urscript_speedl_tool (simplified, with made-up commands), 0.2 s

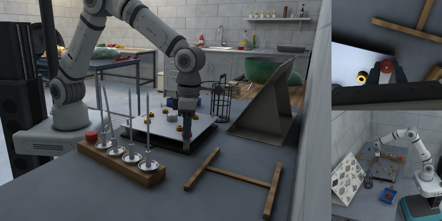R 69 303 695, 0 100 0, -18 0 -98, 29. Base. Camera 356, 0 31 95, 100 -1 0

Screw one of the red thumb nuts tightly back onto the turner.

speedl(in_tool([0.000, 0.000, 0.000, 0.00, 0.00, 0.00]), a=5)
rq_move(154)
set_base([0.000, 0.000, 0.00])
